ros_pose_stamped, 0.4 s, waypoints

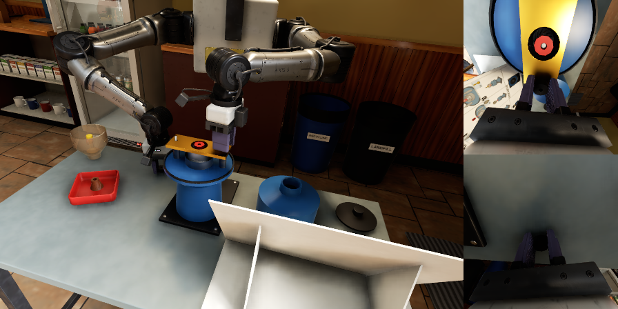R 437 -205 16, 0 0 -100, 9 -100 0, 24. L 605 5 230, 0 0 -100, -94 33 0, 24. Camera 1156 25 552, -84 0 -54, -4 100 6
right_pose: {position: {x: 0.4373, y: -0.2047, z: 0.0163}, orientation: {x: 0.999, y: 0.046, z: -0.002, w: 0.000}}
right_gripper: {position: 0.0238}
left_pose: {position: {x: 0.6053, y: 0.0050, z: 0.2303}, orientation: {x: -0.578, y: 0.816, z: 0.000, w: 0.001}}
left_gripper: {position: 0.0241}

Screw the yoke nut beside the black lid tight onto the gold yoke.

right_pose: {position: {x: 0.4373, y: -0.2049, z: 0.0161}, orientation: {x: 0.999, y: 0.046, z: -0.002, w: 0.000}}
right_gripper: {position: 0.0135}
left_pose: {position: {x: 0.6055, y: 0.0051, z: 0.2302}, orientation: {x: -0.164, y: 0.986, z: -0.001, w: 0.000}}
left_gripper: {position: 0.0143}
